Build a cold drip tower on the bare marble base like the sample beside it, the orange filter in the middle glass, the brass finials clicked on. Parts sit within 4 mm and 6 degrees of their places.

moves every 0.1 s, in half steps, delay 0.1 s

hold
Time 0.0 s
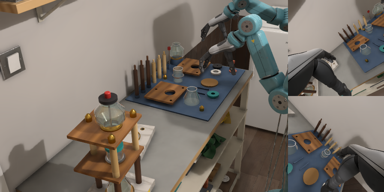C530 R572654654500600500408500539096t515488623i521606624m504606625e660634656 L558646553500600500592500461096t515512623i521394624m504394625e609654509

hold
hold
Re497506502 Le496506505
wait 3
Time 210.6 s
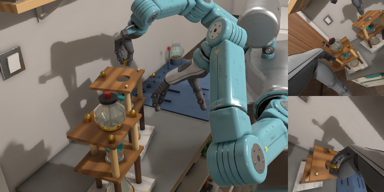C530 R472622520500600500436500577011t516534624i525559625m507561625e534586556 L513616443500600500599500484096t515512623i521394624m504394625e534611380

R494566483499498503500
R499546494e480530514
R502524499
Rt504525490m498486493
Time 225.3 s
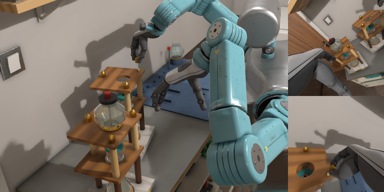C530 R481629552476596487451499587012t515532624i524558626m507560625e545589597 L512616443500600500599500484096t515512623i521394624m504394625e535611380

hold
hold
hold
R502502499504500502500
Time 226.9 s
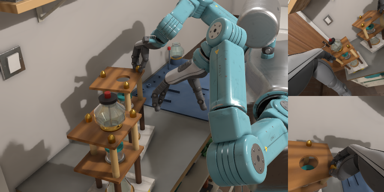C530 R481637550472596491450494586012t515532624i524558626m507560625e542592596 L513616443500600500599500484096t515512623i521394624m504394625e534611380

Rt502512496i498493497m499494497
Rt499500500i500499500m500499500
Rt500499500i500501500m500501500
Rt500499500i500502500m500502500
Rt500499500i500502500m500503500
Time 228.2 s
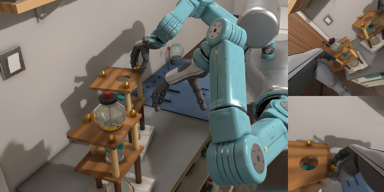C530 R481637550473596491450494586030t515524624i524569625m506569625e543592596 L512616443500600500599500484096t515512623i521394624m504394625e534611380

R497484499504500488500
R496492500505502485500e495488480
R496494500505502485500e498484478
R498494501505500485500
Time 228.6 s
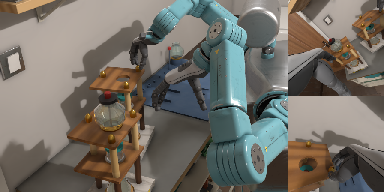C530 R481634551481598494450495587029t515524624i523569625m506569625e542589592 L512616443500600500599500484096t515512623i521394624m504394625e534611380

R498494501505500485500e501482478
R496496500505500485500
R497494499505500485500e497486476
R497496499503500486500t500504500i500497500m500496500
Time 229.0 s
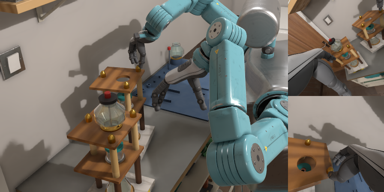C530 R481633551491600498450497587029t515524624i523569625m506569625e542586589 L513616443500600500599500484096t515512623i521394624m504394625e535610380

R498494501503502489500e501486478
R498498501502500492500t500504500i500497500m500496500
Rt500504500i500497500m500496500
Ri500497500m500496500
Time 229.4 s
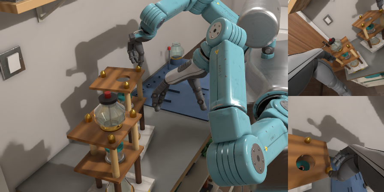C530 R481632551500600500450500587023t515528624i523567625m506565625e541584584 L512616443500600500599500484096t515512623i521394624m504394625e534611380

Rt500503500i500497500m500496500
Rt500503500i500497500m500495500
Rt500503500i500497500m500495500
Rt500503500i500496500m500495500
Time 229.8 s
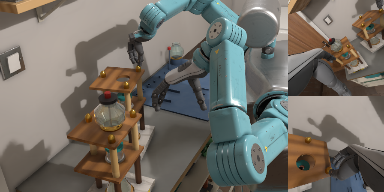C530 R481632551500600500450500587015t515532624i523563625m506560625e541584584 L512616443500600500599500484096t515512623i521394624m504394625e534611380

Rt500504500m500495500
R500506500i500496500m500495500
R500514500t500504500i500496500m500495500
R500518500t500504500i500496500
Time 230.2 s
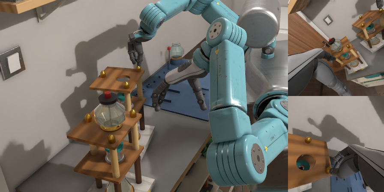C530 R481633551500600500450500587005t516536624i523558625m506553625e541585585 L513616443500600500599500484096t515512623i521394624m504394625e535611380

R500518500t500499500i500496500m500499500
R500522500i500496500m500501500
R498528501t499499500i500496500
R498528501t499503499i500501500m500499500
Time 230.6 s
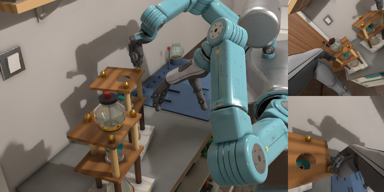C530 R481634551499600500450499587004t516534625i524554625m506553625e541585585 L513616443500600500599500484096t515512623i521394624m504394625e535611380

R500528500t500509498i499499499m500497499
R497532499
R497534499
hold
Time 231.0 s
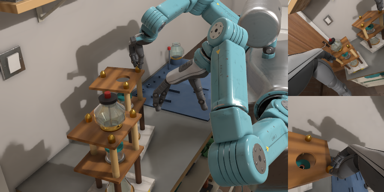C530 R481635551498600500450499587004t515534625i523554625m506552624e541586585 L513616443500600500599500484096t515512623i521394624m504394625e535611380

hold
hold
R496498500
R497492499
R497480499i500497499m499496499e510482489
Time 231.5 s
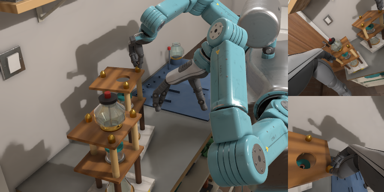C530 R481634551500600500450500587001t515537624i523554625m507552624e541586585 L513616443500600500599500484096t515512623i521394624m504394625e535611380

R504466502t501503499e519470489
R517462527501502502500t500499500i500501500m500502500e529474513
R529474555500504500500t500494501i500506501m501508501e536484541
R537500576t500488501i500512501m501514501
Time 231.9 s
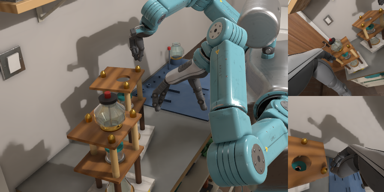C530 R484627557500600500451500587000t515538624i523554625m506552624e547581588 L513616443500600500599500484096t515512623i521394624m504394625e535611380

R543522584500504500500t500484501i501515501m500517501
R546532584t500482500i501517500m500518500
R545534583502504499500t500482500i500518500m500518500
R540540574501504497500t500482500i500518500m500518500e544524562
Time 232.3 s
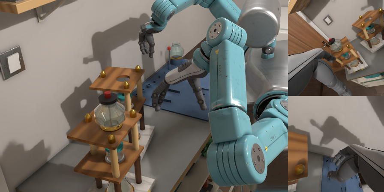C530 R493633575500600500453499588040t515519624i524574625m507574625e556585605 L513616443500600500599500484096t515512623i521394624m504394625e535611380

R533546562t500488500
R520544537500502500500t500494500
R509536515
R502520503
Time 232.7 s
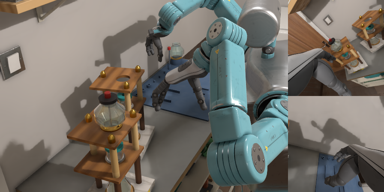C530 R498642584500600500455500589063t515507624i524586625m507586625e561590613 L513616443500600500599500484096t515512623i521394624m504394625e535611380

hold
hold
hold
B498496505
B493486518
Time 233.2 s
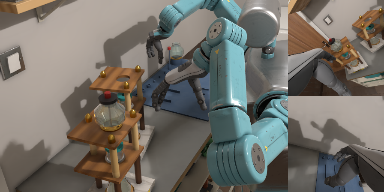C530 R498643583500600500455500589064t515507624i524586625m507586625e561590613 L513616443500600500599500484096t515512623i521394624m504394625e536611380

B487473536
B482461550
B480455557
B481456556
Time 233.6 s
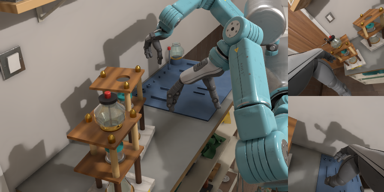C530 R497642582500600501446500584064t515507624i524586625m507586625e556590617 L525616444500600500600500494096t515512623i521394624m504394625e553611383

B483463548
B488475533
B495489515
hold
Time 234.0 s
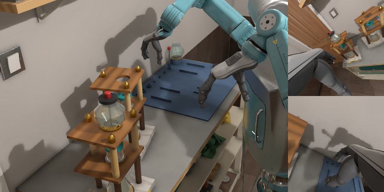C530 R495642581500600500434500575064t515507624i524586625m507586625e548590624 L544616448500600500600500509096t515512623i521394624m504394625e580611393

hold
hold
hold
hold
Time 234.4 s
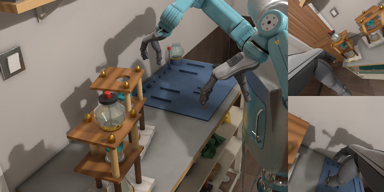C530 R495643580500600500434500575064t515507624i524586625m507586625e548590624 L543616448500600500600500509096t515512623i521394624m504394625e580611392

hold
R505504520
R511508545500502500500
R517514571
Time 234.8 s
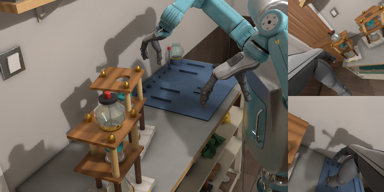C530 R495643583500600500434500575064t515507624i524586625m507586625e551592628 L543616447500600500600500509096t515512623i521394624m504394625e580611392

R521518590500504500500
R525520604500504500500e562550572
R526520606500504500500e564566571
R526520606500504500500e562582563
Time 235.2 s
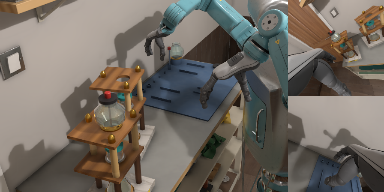C530 R500647603500600500436500577064t515507625i524586625m507586625e563603643 L543616448500600500600500509096t515512623i521394624m504394625e580610392

R526522608502504499500e564588555
R526522608502504499500e566586544
R526522608500506500500
R526522608500506500500
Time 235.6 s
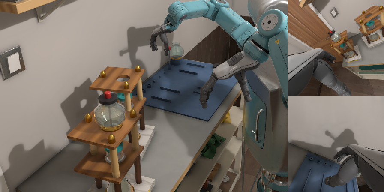C530 R505651626500600500438500579064t515507625i524586625m507586625e577622653 L543616448500600500600500509096t515512623i521394624m504394625e580611392

R526520608
R527522607502504499500
R526520608503506501500
R525520607
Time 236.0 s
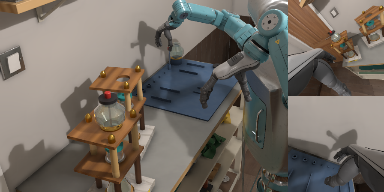C530 R511656649500600499441501581064t515507625i524586625m507586625e590636656 L543616448500600500600500509096t515512623i521394624m504394625e580611392

R525522607500504500500
R526522608500504500500
R526520608502504499500
R526520606503504501500e519520496
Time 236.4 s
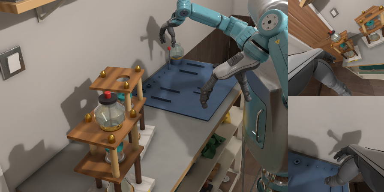C530 R516660670500600499443501582064t515507625i524586625m507586625e597641655 L543616448500600500600500509096t515512623i521394624m504394625e580611392

R525520607501504502500e514518496
R525522607501504502500e506508499
R526522608502506499500
R526520608
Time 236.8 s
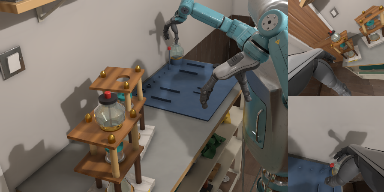C530 R522665696500600499446501584064t515507625i524586625m507586625e600644655 L543616448500600500600500509096t515512623i521394624m504394625e580611392

R524520605501504502500
R521526597501504502500e479492501
R518534585503504501500
R510536555
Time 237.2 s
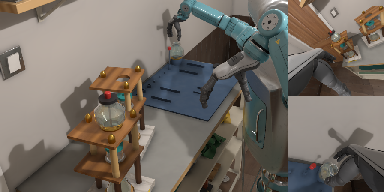C530 R527670715500600499449501586064t515507625i524586625m507586625e597642655 L543616448500600500600500509096t515512623i521394624m504394625e580611392

R504534526
R500520507
hold
hold
